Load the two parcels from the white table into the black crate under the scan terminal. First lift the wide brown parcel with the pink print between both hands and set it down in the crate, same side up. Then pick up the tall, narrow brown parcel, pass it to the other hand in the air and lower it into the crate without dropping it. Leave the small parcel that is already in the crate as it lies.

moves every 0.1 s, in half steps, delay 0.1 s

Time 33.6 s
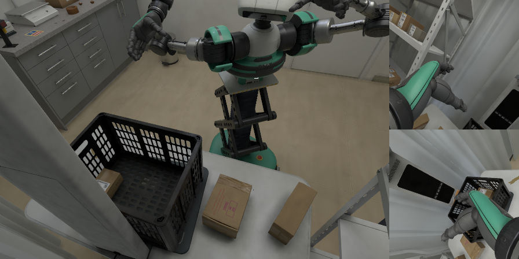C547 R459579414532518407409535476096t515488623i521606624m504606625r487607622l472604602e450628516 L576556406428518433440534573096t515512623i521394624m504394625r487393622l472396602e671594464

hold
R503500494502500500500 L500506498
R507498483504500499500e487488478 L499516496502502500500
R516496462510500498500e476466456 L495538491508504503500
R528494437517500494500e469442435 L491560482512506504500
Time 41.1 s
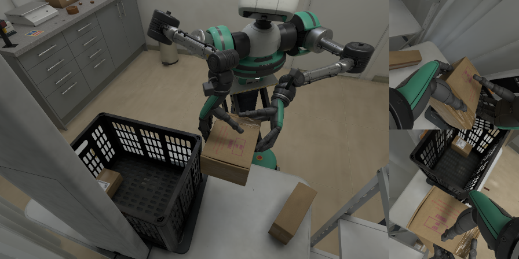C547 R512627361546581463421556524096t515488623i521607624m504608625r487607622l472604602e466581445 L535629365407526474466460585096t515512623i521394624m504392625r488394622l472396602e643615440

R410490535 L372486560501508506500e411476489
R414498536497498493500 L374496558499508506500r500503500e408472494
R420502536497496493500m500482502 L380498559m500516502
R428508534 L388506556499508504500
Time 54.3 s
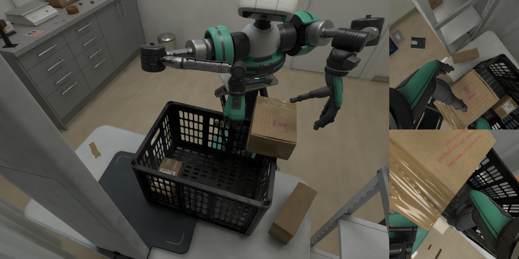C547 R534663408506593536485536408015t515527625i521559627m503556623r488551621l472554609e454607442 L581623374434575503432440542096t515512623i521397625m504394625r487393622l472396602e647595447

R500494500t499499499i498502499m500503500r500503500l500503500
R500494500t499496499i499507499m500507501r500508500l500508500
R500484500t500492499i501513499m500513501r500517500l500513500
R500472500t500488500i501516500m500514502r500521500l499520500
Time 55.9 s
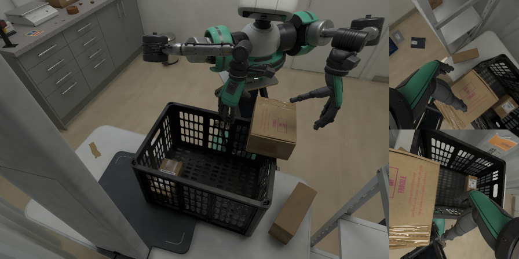C547 R533639401534588532435547440096t515488623i521604625m504606626r487607622l472604602e459597441 L581623374434575503432440542096t515512623i521397625m504394625r487393622l472396602e647595447

R502478486507540497500
R506480485507540497500
R510484485505540497500
R513486484505538497500
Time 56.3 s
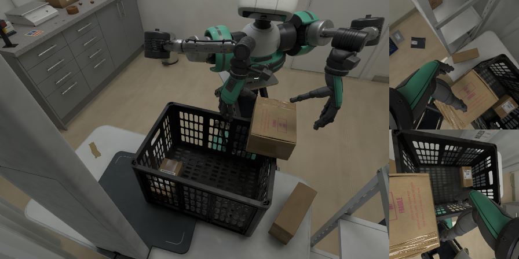C547 R535635398544587524422550463096t515488623i521605625m504606626r487607622l472604602e462593440 L581623374434575503432440542096t515512623i521397625m504394625r487393622l472396602e647595447

R515488482507538497500e520486485
R517490482507540497500e521488483
R519492483505540497500
R521494481505540497500 L500502502
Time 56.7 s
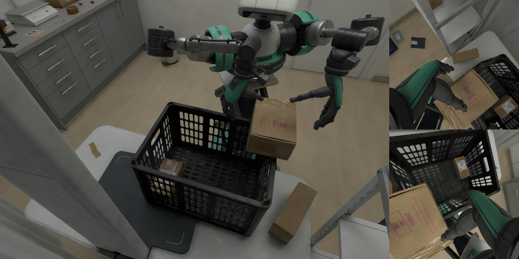C547 R538634394550585516416552485096t515488623i521605625m504606626r487607622l472604602e465591438 L581623374434575503432440542096t515512623i521397625m504394625r487393622l472396602e647595447

R523494481507538497500 L497508508502496502500
R523494481507538497500 L492516515501494504500
R523494481505540497500e529472496 L487524520501492506500
R523496481505540497500 L484530524503490507500
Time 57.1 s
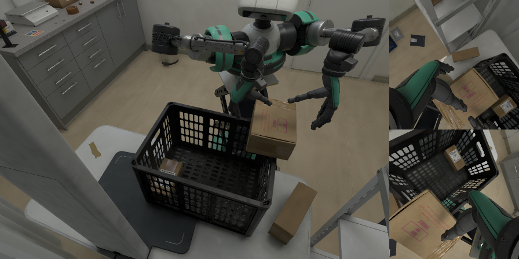C547 R543632389555584503417554514096t515488623i521605625m504606626r487607622l472604602e471585435 L579626376432574501432438539096t515512623i521397625m504394625r487393622l472396602e650597447

R523494483504536499500 L484532526503488507500
R525494483504532499500 L482530528503488507500e517504507
R531498484502522498500 L476524523
R534500487502512498500 L471514520502496502500
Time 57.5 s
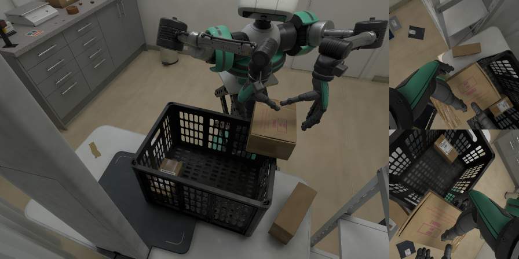C547 R549631385555583493423554534096t515488623i521605625m504606626r487607622l472604602e477582433 L575632381429571497433434533096t515512623i521397625m504394625r487393622l472396602e652598448

R532502489500506498500 L470506514
R530500490 L470500510
R525502494 L474496508
R523502493 L474496508
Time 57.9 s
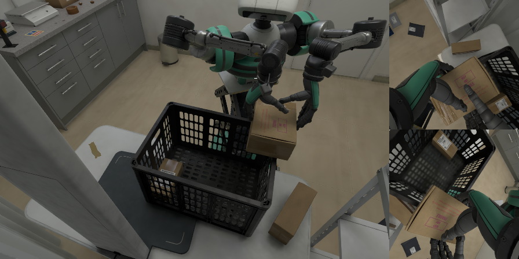C547 R554632383554584492423553536096t515488623i521609623m504611624r488610621l472604602e483580431 L570633383430571496431435532096t515512623i521392623m504389624r487390621l472396602e650597447

R519502495m499494501r500496501 L479498507m500505501r500503501
Ri500493503m499491502r500494502 Li500505502m500508502r500506501
Ri500491503m499489502r500492502 Li500507503m500511503r500508502
Ri500490504m499487503r500490503 L485500506i500508503m500512503r500509502
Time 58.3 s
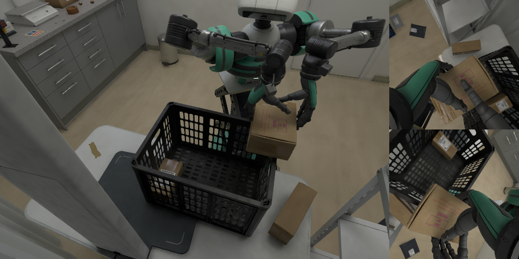C547 R554632383553584493423552536096t515488623i521612622m504614623r488613620l472604602e484580430 L569633383431572495430436532096t515512623i521389622m504387623r487388620l472396602e649597447

R512500498i500488504m499486503r500489503 L485498506i500509503m500513503r500509503
R510490498i500487505m499484504r500489503 L485490506i500510504m500514503r500510503
R509478497i500486505m500483504r500488504 L485476504i500511504m500516503r500511503
R502462498i500486505m500483504r500488504 L481458503i500512504m500517503r501512504
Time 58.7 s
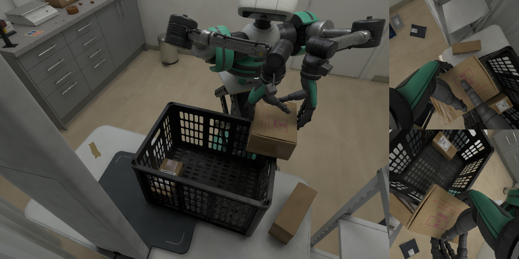C547 R554630383553584493423552536096t515488623i521610623m504611624r488610620l472604602e484579430 L570631383431572495430436532096t515512623i521389622m504387623r487388620l472396602e649596447

R492454497i499486504m500483503r500488503 L471450502i500514505m501518503r501513504
R467466489495502491500i499487504m499483503r500489503 L442462495497504504500m501519503r501513504
R442484479492502489500e449522517 L413480487496504501500i500514504m500519503r500513503
R425498475490504488500m499484502r500490502e438532519 L393492482494504501500m500519503r500513503
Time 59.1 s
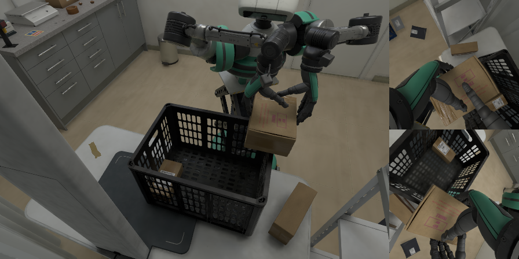C547 R547624381554584491423554535096t515488623i521607624m504608625r487607622l472604602e479580433 L564624380432573495429438534096t515512623i522392623m504390624r488391621l472396602e640593445

R423502472490504488500i500488504e442530522 L390496481494506501500i499513504m500519503
R431502473492504489500m500483502e455516528 L397498487495506503500i499513504m500519502r500512503
R446500480491502491500i500488504e464512525 L410496491495504503500
R468500485493502491500m500483502r500491502e475512517 L432498498497504506500m500520502r500512503
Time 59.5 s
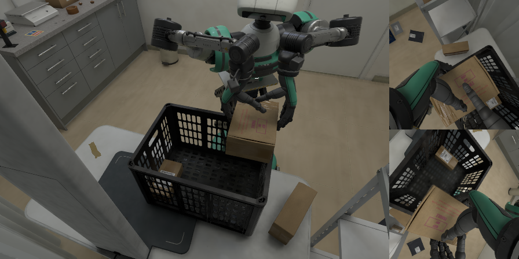C547 R531624376557581487426557535096t515488623i521606624m504608625r487606622l472604602e471583437 L549625375435575493428441537096t515512623i521393624m504391625r487393621l472396602e626592443

R485498490 L447496502i500513504
R501500494495502493500 Li500513504m501520502
R511498496495502493500m500482502
Ri499487504 Lm501520502
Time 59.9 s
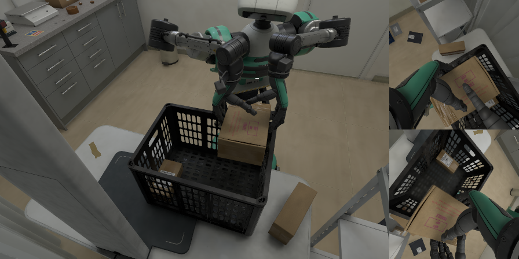C547 R526625375557581486426558534096t515488623i521606624m504608625r487606621l472604602e468585439 L543624373435576492427442538096t515512623i521394624m504392625r487394622l472396602e617593443

L478498513501504508500
Lm500520502
Rr500492502
Lm500521502
Rm499482501
hold
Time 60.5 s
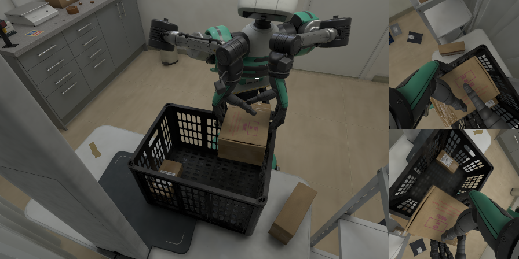C547 R526625375557581486426558534096t515488623i521605624m504607625r487606622l472604602e468585439 L543624373436576491427443538096t515512623i521395624m504393625r487394622l472396602e617593443

Rm499481501r500492503 Lr501510502
Rm500482502
Rm500482502r500493502 Lr501509502
Ri500489503
hold
Rm500481502
Lm501521501
Lr500508502
Rr500494501 Lm501522501
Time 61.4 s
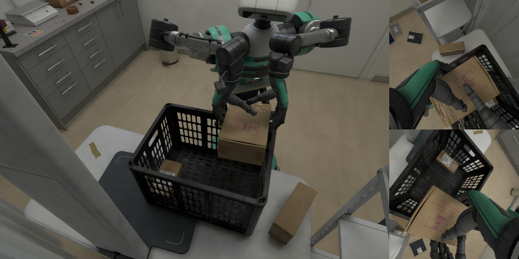C547 R526625375557581486426558534096t515488623i521605624m504606625r488606622l472604602e468585439 L544624373436576491427443538096t515512623i521395624m504393625r488394622l472396602e617593443

hold
Li499511503
hold
Ri500490502r500495502
Ri500491502 Lr500507501
hold
Ri499492502r500495501
Ri499493502m499481502
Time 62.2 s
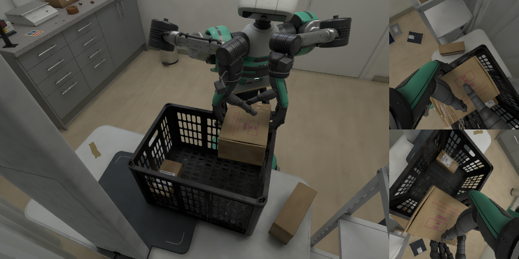C547 R526625375557581486426558534096t515488623i521605624m504607625r488606622l472604602e468585439 L544624373436576491427443538096t515512623i521394624m504393625r487394621l472396602e617593443

hold
Ri500494501
hold
Ri500495501 Lm500523502r500506502
Li500511503
Ri500496501r500496501
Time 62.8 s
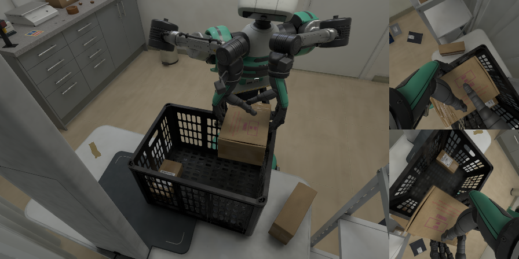C547 R526625375557581486426558534096t515488623i521606624m504607625r488607622l472604602e468585439 L543624373435576491427443538096t515512623i521394624m504393625r487394622l472396602e617593443

hold
Ri500497501
Ri500497500 Lr501506502
hold
Ri500497500m500479501 Lm501524501
hold
Ri500498500m500478501r500494502
hold
Ri500498500
Ri500498500m499477502 Lm500524501r500506501
Li499511503
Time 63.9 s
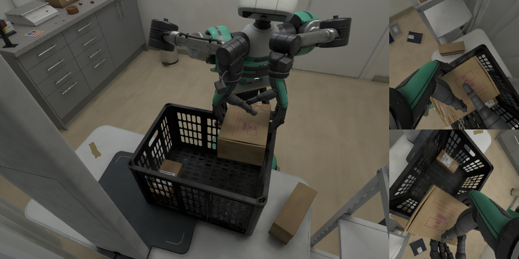C547 R526625375557581486426558534096t515488623i521607624m504608625r487608621l472604602e468585439 L543624373435576491428443538096t515512623i521394624m504393625r488393622l472396602e617593443

hold
Ri500499500m500476502
Rr500493502
hold
Rm500475502 Lm500525501
Lr500505502
hold
Ri501500500m500474502
Rr500492501 Lr500505501
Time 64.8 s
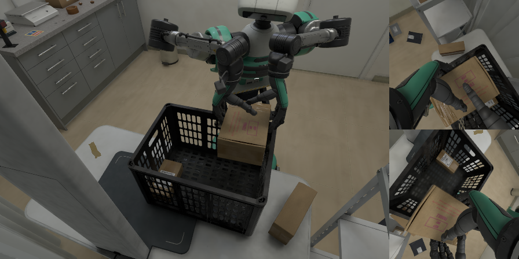C547 R526625375557581486426558534096t515488623i521607623m504608625r487608622l472604602e468585439 L543624373435576491428443538096t515512623i521394624m504393625r488393622l472396602e617593443

Li499510503
R512500498 L476504511
R507508495495502493500m500473501 L475512506499504508500
R499524494491504493500r501492502 L471526504497506508500i500510503
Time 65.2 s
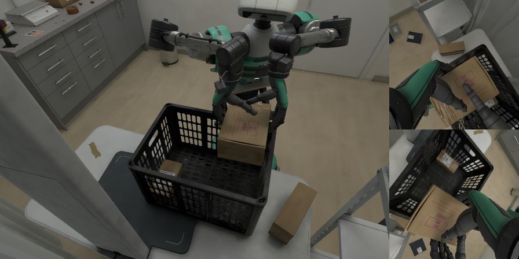C547 R525625375557581486426558534096t515488623i521608623m504608625r487607621l472604602e467585439 L543625373435576491428443538096t515512623i521395624m504393625r487394622l472396602e617593443

R491544493489504494500m500473501 L465546501495508507500r500504501
R485564494491504495500i500500499r500493503 L459564502
R484576498i500501499m500473502 L454578509
R484584502 L453584515i500508502r500502501
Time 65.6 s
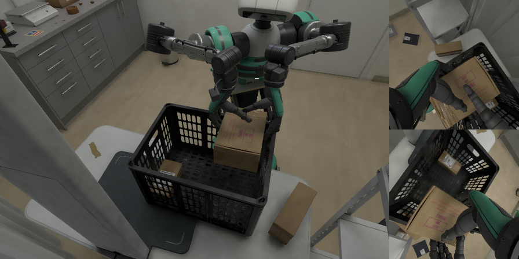C547 R521635374557580481427559533096t515488623i521606624m504606625r488606622l472604602e462591441 L540635371435575490429444542096t515512623i521396625m504395625r487395622l472396602e617598441

R487588504497502493500 L457590518i500507502m500522501
R493592503499502492500m500474501e483526506 L463594517503504507500r500501500e492554485
R502596500i500503498r500495501e482542497 L470598514i500506502e496564483
R509598495e489544490 L474598510505504507500i500505501m501521501e496574487
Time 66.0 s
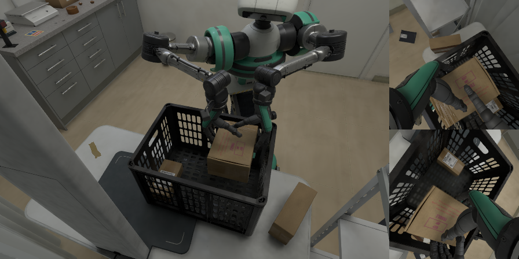C547 R516654375557580482427560534096t515488623i521606624m504606625r487606622l472604602e457598442 L535654372435575491429444542096t515512623i521397625m504395625r487395622l472396602e617608438

R511600494499502494500i500504498 L478600509r500500501e496570489
R513598494m500475501 L478600509505502505500i500505501m501521501r500500501e495578495
R513596494499500492500r501496501 L478598511i499504501m500520501e492574499
R513596496 L478598511r500500499e488574500
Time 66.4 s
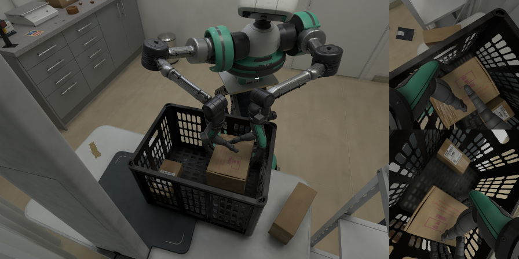C547 R516675374557580483427559535096t515488623i521607624m504606625r487606622l472604602e457604439 L535674372435576492428443541096t515512623i521397625m505395625r488394622l472396602e616622437

R513594494499502494500i501504498 L478596509505504507500i499503501e487572506
R515584494499502494500 L480586509e483566506
R515566494r500497501 L480568511i500503501m500519502e485556508
R513548494i500504498 L480550511i500503501e487546508
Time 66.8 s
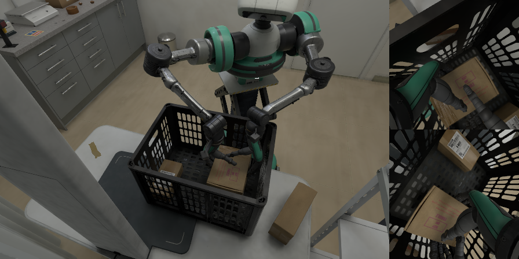C547 R516692374558580485428559536096t515488623i521607624m504606625r488606622l472604602e460606435 L535691371435576494429443540096t515512623i521396625m504394625r487394621l472396602e614632437

R513532496 L480534511r500500501
R515522496i500505497 L480526511
R515518496i500503499 L480520511m500521501
R515512494i500501500r500497500 L480514511i499503501
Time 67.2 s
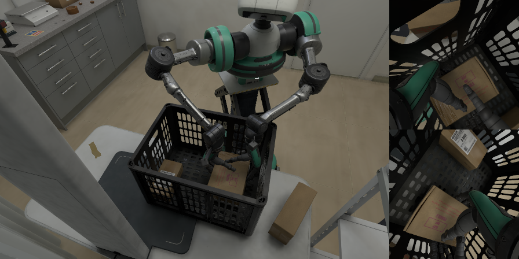C547 R516701374558580484428559536096t515488623i521607623m504606625r488606622l472604602e462608432 L535701371435576494429443540096t515512623i521394624m504393625r487392622l472396602e613638439

R513506496i500499501m501477501r500498500 L478506511503502507500
Ri500497501 Lr500502500
Rm501480501r500501500
Rm501481502 Li500505501
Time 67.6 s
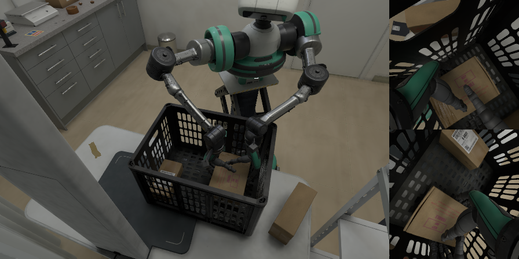C547 R516702374558580485428559536096t515488623i521605625m504603625r487604622l472604602e462608431 L535702371436576493428443540096t515512623i521393624m504392625r487392621l472396602e612639439

Rr500502500 L478498511
Ri500502499m501482502r500502500 Li500505502m500523501r500503501
Rm501483502
Ri500503499m501484503
hold
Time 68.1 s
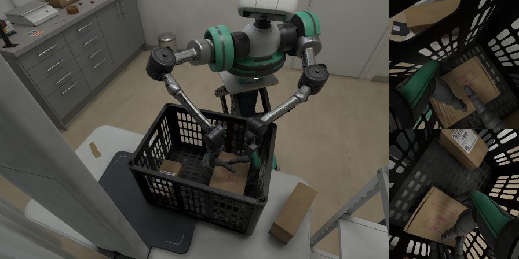C547 R516702374557580485428559536096t515488623i521604625m504603625r487607622l472604602e462608432 L535702371436576493428443540096t515512623i521394624m504393625r487393621l472396602e612639439

Ri500503499m501485503 Li500505501
Ri500501500
Ri500499500m501484503
hold
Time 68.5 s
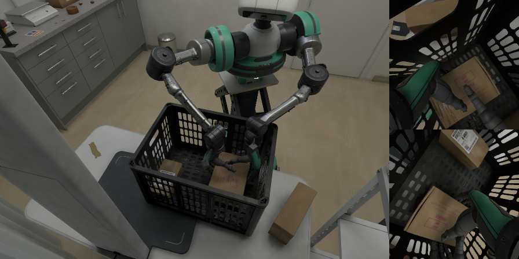C547 R516702374558580485428559536096t515488623i521607624m504605625r487607622l472604602e462608431 L535702371436576493428443540096t515512623i521395624m504394625r487393622l472396602e612639439

Rm501484503
Lm500521502
hold
Li499503500
Rm500484502 Li500502500
Rr500500499 Li500501500
Ri500498500
Li500500499r500501500
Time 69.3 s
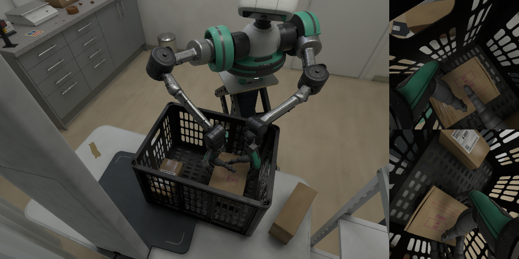C547 R516702374558580484428559536096t515488623i521607624m504606625r487607621l472604602e462608431 L535702371436576493428443540096t515512623i521395624m504394625r487394622l472396602e612639439

Ri500497501 Li500499499
Ri500494502r500500501 Li500499499
Ri500491503 Li500498499m501521502
Ri499491503m501485502 L478498511
Ri499490503 Li500498499
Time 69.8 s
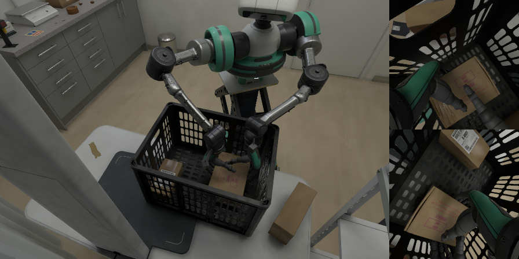C547 R516702374557580484428559536096t515488623i521604624m504605625r487607622l472604602e462608431 L535702371436576493428443540096t515512623i521394624m504393625r487393621l472396602e612639439

Li500498499
Rm501487502
Ri500491502m501488502 Li500498499m500522501r500502501
Ri500490502 Lm500523501
Rt500508502i500491503m501492502r500498500l500498501
R504502499t500513501i500496501m500498500r500492500l500494503 L485498506501502504500i500498498r500503501
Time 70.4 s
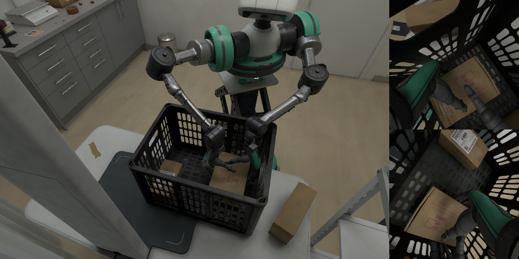C547 R516702374557580484428559536096t515488623i521603625m504604625r487607622l472604602e462608431 L535702372436576494428443540096t515512623i521393624m504392625r487392621l472396602e612639439

R496502501t500516501i500498501m500499500r500488500l500492504 L494498501
R485502506t500512500m501500500r500497500 L500492498i500497498m500523501
R478498509t500512500m500501500r500503500l500495502 L507482495499502504500i500498499
R474490510499498496500t500502501i500497501m500498501r500499500l500501500 L507456497i500499500m500514500r500499500
